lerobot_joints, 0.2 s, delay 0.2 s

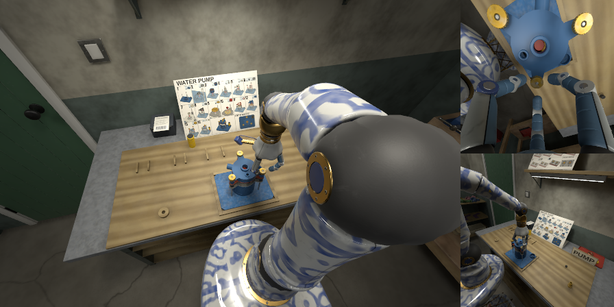R joints 18 -6 3 129 0 56 42, 345 -75 186, 2 -1 -100, 54 -84 2, 42, tips 0 -29 146, 26 14 146, -25 15 147. Torso joints 525. Base. Camera 14 131 705, 62 -17 -77, -26 -97 0
{"j1.pos": 17.7, "j2.pos": -6.3, "j3.pos": 2.9, "j4.pos": 129.4, "j5.pos": 0.2, "j6.pos": 55.8, "j7.pos": 42.2, "grip.pos": 30, "thumb_x.pos": 0.0, "thumb_y.pos": -28.6, "thumb_z.pos": 146.3, "index_x.pos": 25.6, "index_y.pos": 13.7, "index_z.pos": 146.1, "middle_x.pos": -25.2, "middle_y.pos": 15.0, "middle_z.pos": 146.7, "t1.pos": 524.6, "forward.pos": 0.0, "left.pos": 0.0, "turn_left.pos": 0.0}

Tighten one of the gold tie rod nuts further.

{"j1.pos": 18.2, "j2.pos": -4.4, "j3.pos": 6.4, "j4.pos": 123.2, "j5.pos": 0.4, "j6.pos": 60.6, "j7.pos": -3.3, "grip.pos": 30, "thumb_x.pos": 0.0, "thumb_y.pos": -28.9, "thumb_z.pos": 145.6, "index_x.pos": 25.6, "index_y.pos": 14.7, "index_z.pos": 147.1, "middle_x.pos": -25.2, "middle_y.pos": 14.8, "middle_z.pos": 146.7, "t1.pos": 524.8, "forward.pos": -0.1, "left.pos": -0.1, "turn_left.pos": 0.0}
